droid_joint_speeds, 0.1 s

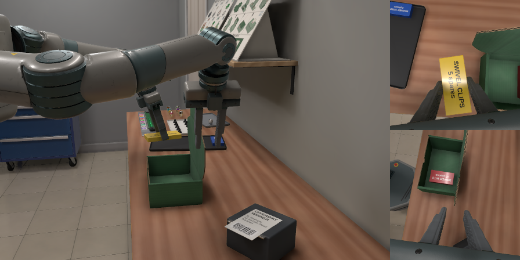R joints 84 10 -74 62 -86 90 -58, 713 27 1016, -11 31 -94, 95 32 0, 40. L joints 65 66 -72 132 -117 94 95, 498 371 928, 24 15 -96, 53 -85 0, 55. Torso joints 732. Base. Camera 832 -852 1298, -16 95 -27, 99 17 -1

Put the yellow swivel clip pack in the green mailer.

[0.00, 0.00, 0.00, 0.01, 0.00, 0.00, 0.00, 0.69, 0.14, -0.70, -0.15, -0.23, -0.07, 0.16, -0.02, 0.59, 0.002, 0.000, 0.000, 0.00]
